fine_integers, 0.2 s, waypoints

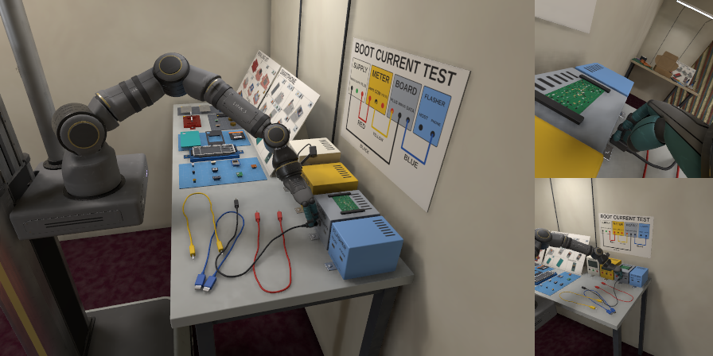R 584 -235 55, 33 -10 -94, -11 -99 7, 0, tips 11 48 98, 17 37 101, 3 50 106. Base. Camera 307 -847 541, 22 84 -49, 97 -24 2
58405,-23516,5509,30030,-1408,5237,0,1082,4827,9814,1722,3702,10115,265,4997,10607,0,0,0

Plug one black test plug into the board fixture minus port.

58299,-23395,5264,30062,-1425,5211,0,1484,5580,9359,1623,3129,9801,361,3845,10057,-17,5,0
